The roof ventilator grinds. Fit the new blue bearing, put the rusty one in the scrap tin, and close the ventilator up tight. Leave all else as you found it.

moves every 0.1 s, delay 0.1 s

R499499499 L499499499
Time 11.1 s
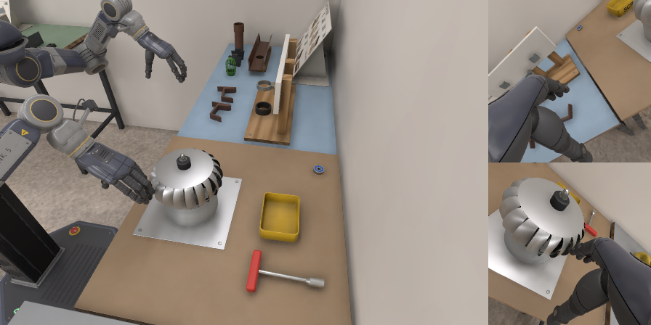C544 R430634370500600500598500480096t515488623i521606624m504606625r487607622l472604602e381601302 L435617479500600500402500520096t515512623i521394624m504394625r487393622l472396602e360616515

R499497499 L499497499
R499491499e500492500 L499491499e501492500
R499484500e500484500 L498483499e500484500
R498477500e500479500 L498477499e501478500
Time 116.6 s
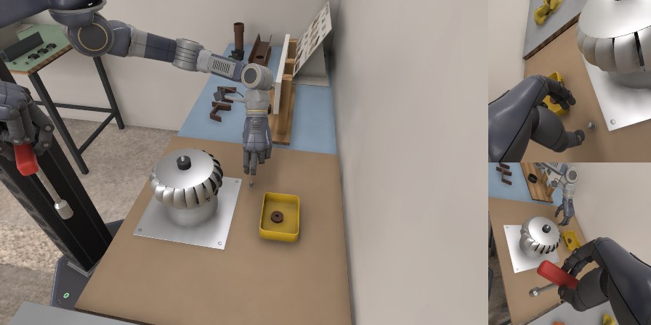C544 R418572336500600500584500554016t515530624i524561625m506561626r490543556l478541551e358567273 L506650404500600500505500600043t515482625i523425626m507425626r490459566l479461560e455603483

L499515500500501500500
L498507500
Rt503525492m499488495
hold
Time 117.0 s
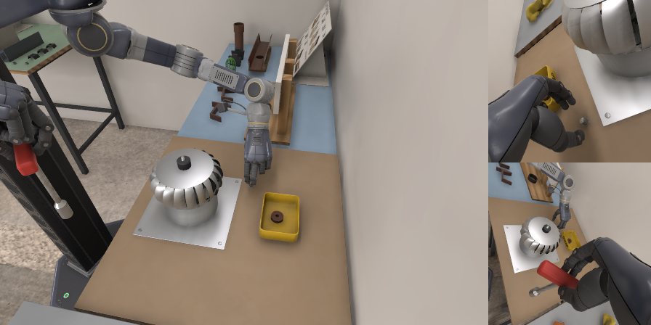C544 R418572336500600500584500554016t515530624i524561625m506561626r490543556l478541551e358567273 L506656404500600500506500600043t515482625i523425626m507425626r490459566l479461560e454605481

hold
hold
hold
L500503500t500494500i500506500m500506500
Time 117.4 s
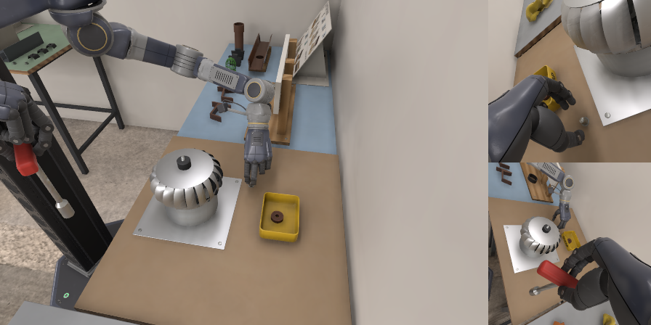C544 R418572336500600500584500554017t515529624i524561625m506561626r490543556l478541551e358567273 L506656404500600500506500600043t515482625i523425626m507425626r490459566l479461560e454605481

L500508500500499500500
L499516500t500494500i500506500m500506500
L499521500500499499500t500494500i500506500m500506500
L500518500t500495500i500506500m500506500
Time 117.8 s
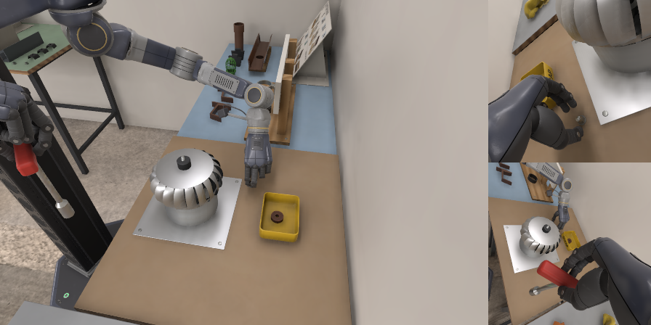C544 R418572336500600500584500554017t515529624i524561625m506561626r490543556l478541551e358567273 L506663404500600500505500600029t515475625i523432626m507432626r490459566l479461560e453608480

L499511500t500494500i500506500m500506500
L499505501t499494500i500506500m500506500
Lt499494500i500506500m500506500
L499500500t499494499i500506499m500506499
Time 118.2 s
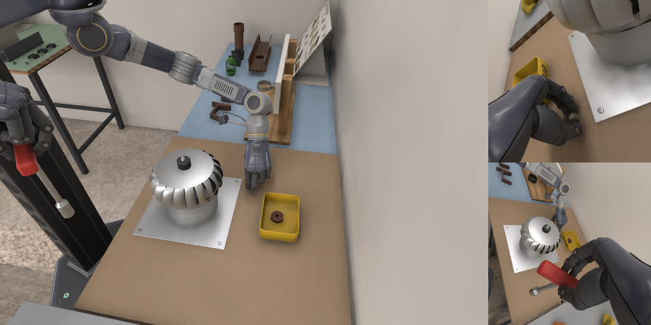C544 R418572336500600500584500554017t515529624i524561625m506561626r490543556l478541551e358567273 L507666404501600500505500600015t515469625i524439626m507440626r490459566l479461560e452609479

Lt500493499i500506499m500506499
Lt500493500i500506500m500506500
Lt500499500i500499500m499500500
Lt501494498i499501499m499502499r500500499l500500499
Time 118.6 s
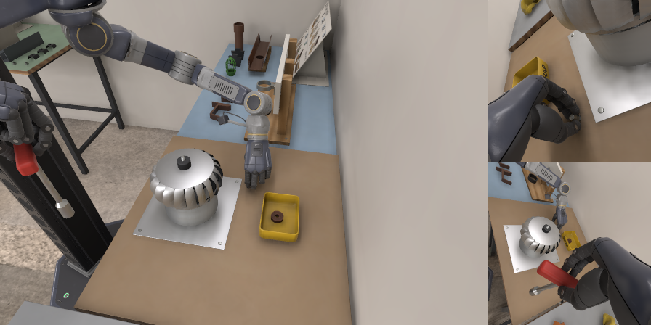C544 R418572336500600500584500554017t515529624i524561625m506561626r490543556l478541551e358567273 L507665404501600500505500600008t515466626i524444626m507444626r490459566l479461560e453609479

Lt501489496i499503498m499504497r500500497l501500498
Lt501486495i499506498m500506497l501500497
Lt501488496r500500497
Lt501488496i499507498m500507497r500500497l501499497
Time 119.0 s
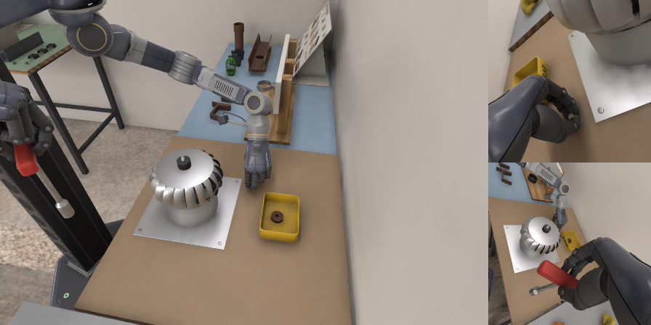C544 R418572336500600500584500554017t515529624i524561625m506561626r490543556l478541551e358567273 L507666404501600500505500600006t515464624i524443625m506443626r490460563l479461557e453609479

Lr500500497
L499499500r500500497l501500498
L499494500m499508496r500500497l500500498e503495502
L499487500500499500500
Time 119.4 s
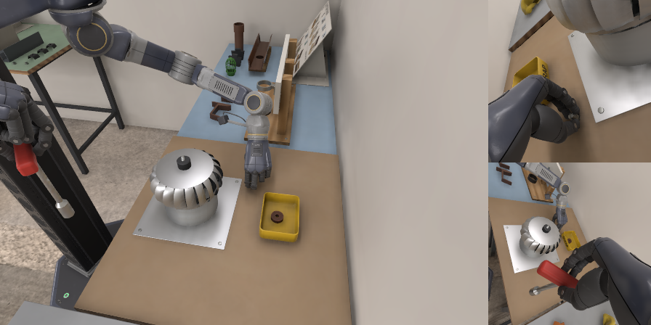C544 R418572336500600500584500554017t515529624i524561625m506561626r490543556l478541551e358567273 L506665404501600500505500600004t515463624i524444625m506445625r490460560l479461554e453608480

L499476501500497500500r500499497l500500498
L497465500500496500500
L493457498500495500500i498507497m500505498l500499498e504483511
L490452496500493500500e504480512
